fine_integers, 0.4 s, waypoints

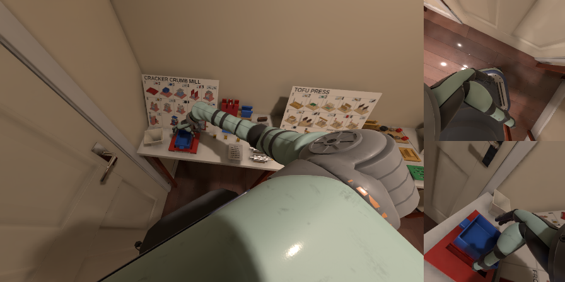R 516 -113 929, -6 6 -100, 58 81 1, 81, tips 13 -13 102, 18 92 103, 3 93 104. L 161 205 618, 53 -68 -51, 27 -43 86, 81, tips 13 10 103, 18 -89 104, 3 -90 105. Base. Head -29 57. Camera 54 -33 1562, 47 -26 -84, -48 -88 0
51603,-11311,92947,-9386,-29236,-586,8060,1308,-1298,10194,1800,9220,10301,304,9281,10380,16060,20507,61764,20341,6400,4310,8060,1273,1035,10330,1779,-8907,10424,343,-8956,10524,0,0,0,-4986,9989

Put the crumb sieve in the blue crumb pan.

41782,-22340,92921,-9521,-29542,-493,8026,1296,-1463,10107,1795,9373,10235,308,9432,10312,16029,20473,61778,20352,6402,4311,8060,1268,1031,10332,1784,-8904,10426,342,-8953,10525,-2,2,2,-4985,9986
